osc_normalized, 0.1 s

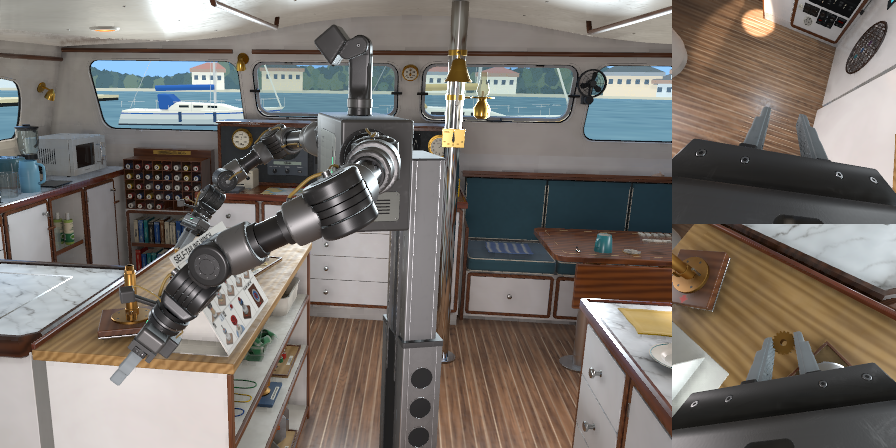R 555 -529 138, 54 29 -79, 48 -88 0, 28. L 591 499 192, 63 -11 -77, -17 -99 0, 37. Camera 404 1560 707, -18 -96 -23, -98 18 1

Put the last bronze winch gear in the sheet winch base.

[0.058, 0.118, 0.001, 0.000, 0.001, 0.111, 0.70, 0.000, 0.000, 0.000, 0.000, 0.000, 0.000, 0.33]
